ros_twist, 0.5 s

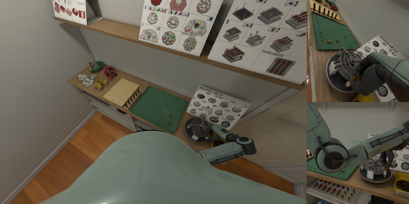R 286 -470 1011, 0 0 -100, 100 5 0, 18, tips 19 35 149, 31 73 150, 8 72 150, -14 49 78. Base. Camera 101 -8 1807, 56 -5 -83, -10 -100 0

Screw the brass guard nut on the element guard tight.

twist: {linear: {x: 0.001, y: 0.001, z: -0.001}, angular: {x: 0.00, y: 0.00, z: -1.37}}
gripper: {position: 0.002}
thumb: {thumb_x: 0.000, thumb_y: 0.007, thumb_z: -0.002}
index: {index_x: -0.001, index_y: -0.006, index_z: -0.002}
middle: {middle_x: -0.001, middle_y: -0.006, middle_z: -0.002}
ring: {ring_x: 0.000, ring_y: 0.000, ring_z: -0.007}
cmd_vel: {linear: {x: 0.000, y: 0.000}, angular: {z: 0.000}}
